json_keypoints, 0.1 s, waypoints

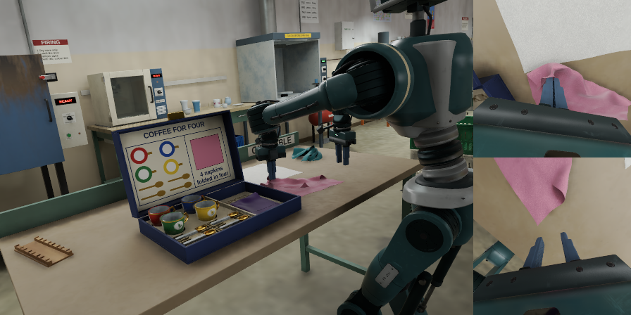R 350 -137 75, 0 0 -100, 91 -41 1, 34. L 532 73 39, -2 2 -100, -48 -88 -1, 1. Base. Camera -370 1011 449, 74 -63 -24, -66 -74 -10
{"right": {"points": [349.0, -136.5, 194.6, 324.9, -126.0, 74.4, 374.2, -148.0, 74.7]}, "left": {"points": [534.2, 71.2, 159.0, 526.7, 63.9, 39.0, 537.0, 82.6, 39.1]}, "base": [0.0, 0.0, 0.000]}

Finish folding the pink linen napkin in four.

{"right": {"points": [349.1, -136.1, 194.7, 324.9, -125.9, 74.5, 374.4, -147.4, 74.9]}, "left": {"points": [533.6, 71.3, 159.5, 518.8, 50.3, 39.4, 543.8, 96.2, 39.7]}, "base": [0.0, 0.2, 0.000]}
